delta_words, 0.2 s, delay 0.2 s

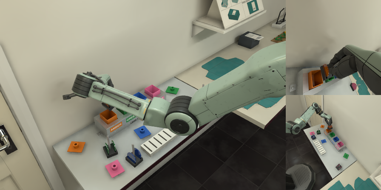R -191 651 818, 19 95 24, -1 -24 97, 0, tips 20 49 148, 31 65 150, 8 60 149, -14 50 73. Base. Camera 843, -2 62 79, 100 4 0

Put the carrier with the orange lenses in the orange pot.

R right 4 down 7 near 5 tipaway 4 tipleft 3t500501499i499498499m500502501r500500500 B500500500
